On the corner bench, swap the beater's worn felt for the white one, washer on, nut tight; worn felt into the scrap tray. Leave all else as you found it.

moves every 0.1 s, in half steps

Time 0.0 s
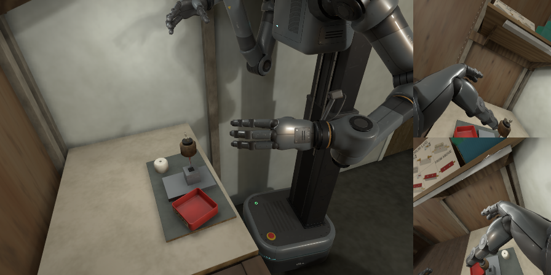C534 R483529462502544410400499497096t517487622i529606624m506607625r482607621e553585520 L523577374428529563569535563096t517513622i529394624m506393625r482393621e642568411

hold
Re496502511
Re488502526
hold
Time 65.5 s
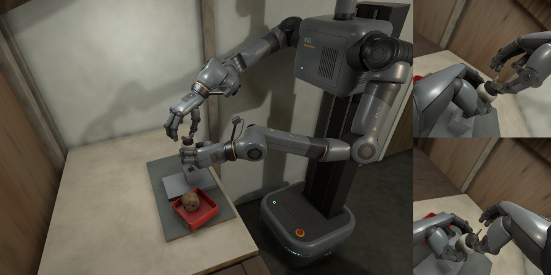C534 R475606413482597487421478443048t515515623i527580624m506580625r487540566e525585521 L477621413432529567570500571036t516483623i526430624m506430624r486457556e615623408

R502500437
R468500444
R445500474t503501500
R439500508
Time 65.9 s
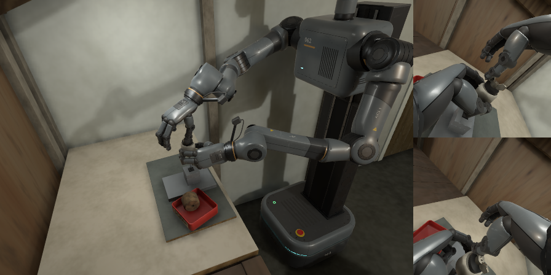C534 R467607404482598487421478442053t517511623i527580624m506580625r487540566e527580509 L477621413432529567570500571036t516483623i526430624m506430624r486457556e615623408

R457498535
R479498548t500503500e486506545
R498498541t499503501e488508544
R509500527
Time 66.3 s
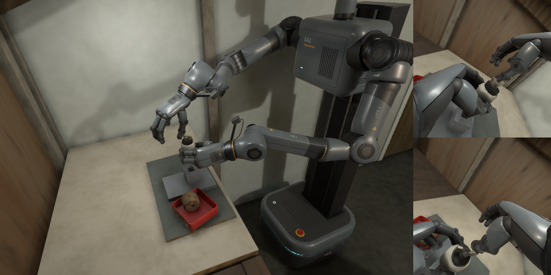C534 R464606413482597487421478443048t519516624i527580624m506580625r487540566e525580515 L477621413432529567570500571036t516483623i526430624m506430624r486457556e615623408

R509502513
Rt498497500
Rt498496500
R502502499t498496499
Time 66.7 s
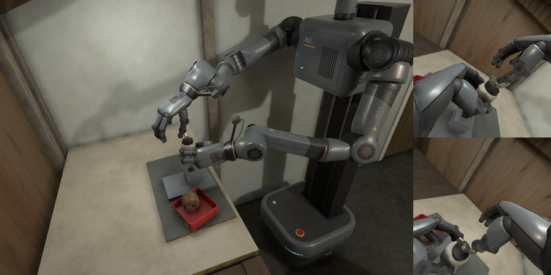C534 R464606414482597487421478443048t518516624i527580624m506580625r487540566e524581517 L477621413432529567570500571036t516483623i526430624m506430624r486457556e615623408

Rt498496499
Rt498496499
R503502501t498495500
R506502504 Li500506499m500506499
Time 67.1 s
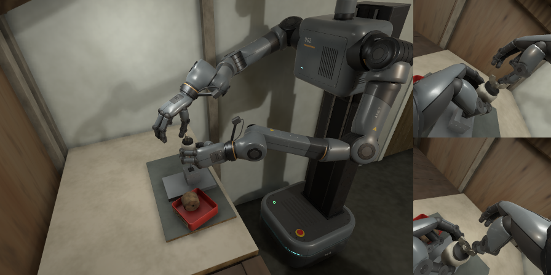C534 R465606414482598487421478443049t516514623i527580624m506580625r487540566e524581517 L477621413432529567570500571036t516483623i526430624m506430624r486457556e615623408

R508502507
R510502506
R510500506t500497500
R510500506t501497500
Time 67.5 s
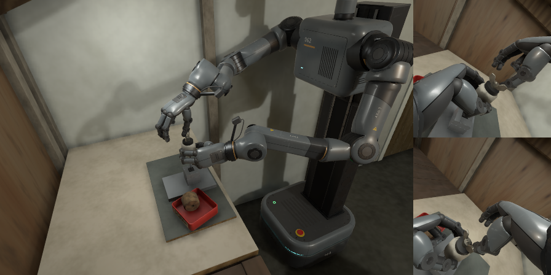C534 R467606415482597487421478443051t515513624i527580624m506580625r487540566e524583519 L477621413432529567570500571036t516483623i526430624m506430624r486457556e615623408

R511500504
R512500501
R512500501t501499500
R513500498t502499500
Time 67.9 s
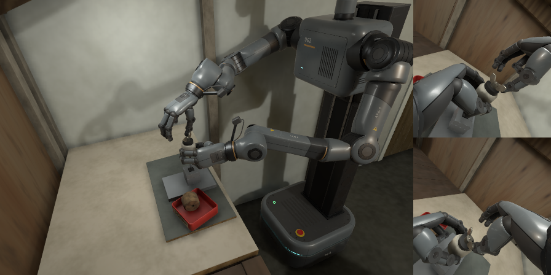C534 R469606416482597487421478443051t516512624i527580624m506580625r487540566e524584521 L477621413432529567570500571036t516483623i526430624m506430624r486457556e615623408

R512500496
R512500496
R512500496t501499500
R511500495t501500500
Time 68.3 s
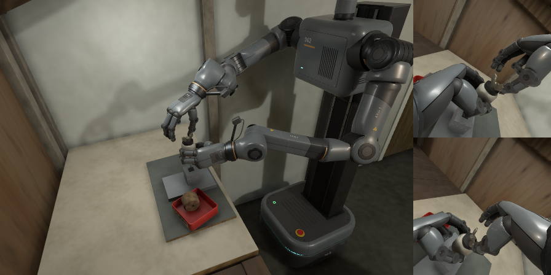C534 R472607415482597487421478443051t517512623i527580624m506580625r487540566e525584521 L477621413432529567570500571036t516483623i526430624m506430624r486457556e615623408

R510500493
R509500491
R508500489
R508500489
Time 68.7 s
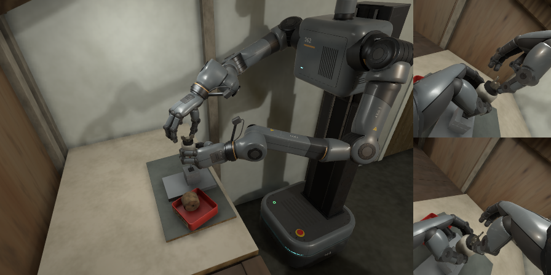C534 R473607413482597487421478443051t516513623i527580624m506580625r487540566e525584519 L477621413432529567570500571036t516483623i526430624m506430624r486457556e615623408

R505500488
R504498489
R503498487t502500500
R501500488t502501500
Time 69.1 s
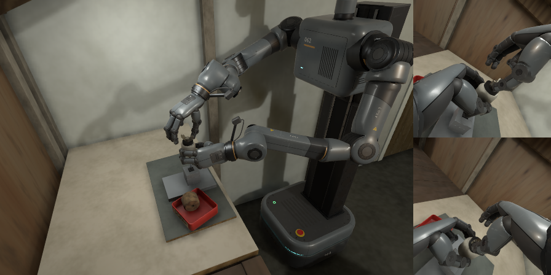C534 R474607411482598487421478442052t516512623i527580624m506580625r487540566e525584517 L477621413432529567570500571036t516483623i526430624m506429624r486457556e615623408

R501500488
R498500487t502502500
R496500488t502503500
R496500488
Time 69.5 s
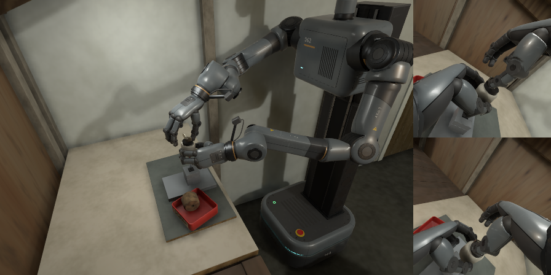C534 R474607408482598487421478442052t517511623i527580624m506580625r487540566e526583515 L477621413432529567570500571036t516483623i526429625m506429624r486457556e615623408

R495500489
R493500490t502504500
R491500491
R492500493t502505500
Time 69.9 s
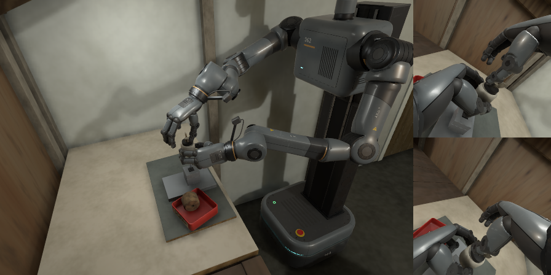C534 R472607406482598487421478443052t517511623i527580624m506580625r487540566e526582512 L477621413432529567570500571036t516482623i526429625m506429625r486457556e615623408

R492500493
R488500495t501506500 Lt501487498i500508498
R487500497
R488500499
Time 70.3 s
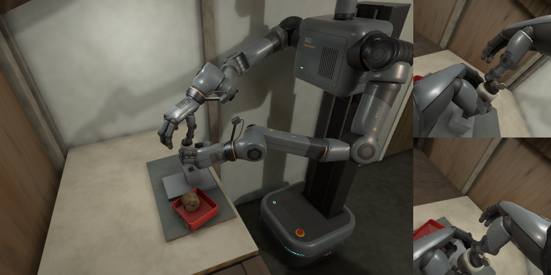C534 R470607405482598487421478443051t518513624i527580624m506580625r487540566e527581511 L477621413432529567570500571036t517482623i526429625m506429625r486457556e615623408

R488498499t500505500
R488498499
R487500502t499504500
R488500504
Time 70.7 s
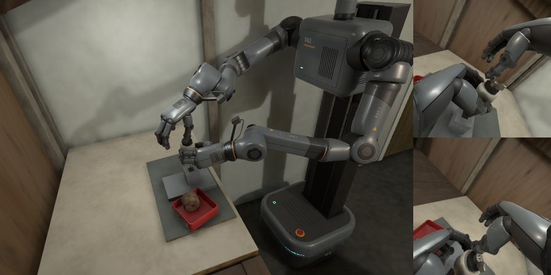C534 R468607405482598487421478443050t519514624i527580624m506580625r487540566e527581510 L477621413432529567570500571038t517483623i526428625m506428625r486457556e615623408

R487500506t498504500
R487500506
R488500508t497504500
R489500510t497503500
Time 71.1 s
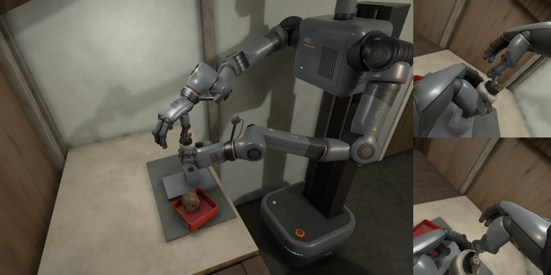C534 R466607406482597487421478443048t518516624i527580624m506580625r487540566e526580510 L477621413432529567570500571040t517484624i526428625m506428625r486457556e615623408

R492500511
R492500511t497500499
R493500512t497499499
R494500514e494496514
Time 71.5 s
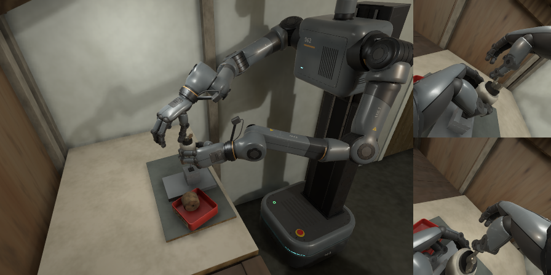C534 R465607408482597487421478443047t518517623i527580624m506580625r487540566e526580512 L477621413432529567570500571043t516487624i526427625m506427625r486457556e615623408

R495500516t496498500
R497500517t496497500 Lt501480497i500509498
R497500517
R497500517t495496500
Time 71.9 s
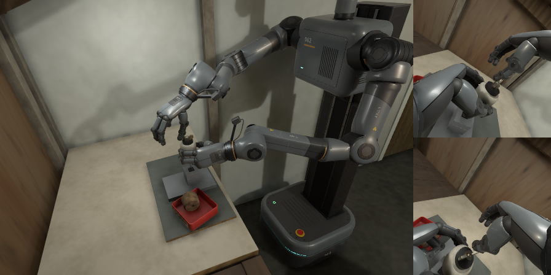C534 R464606411482597487421477443048t516516624i527580624m506580625r487540566e525580514 L477621413432529567570500571045t516489624i526427625m506427625r486457556e615623408

R501502515t496496500
R504502513t497495500
R504502513
R506502513t499495500 Li500507499
